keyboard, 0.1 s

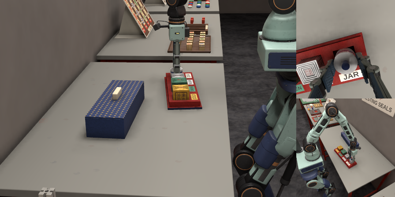R 101 547 1807, -1 100 0, 1 0 100, 49. Base. Camera 614, -1 35 94, 100 3 0

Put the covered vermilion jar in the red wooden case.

> f3 x9
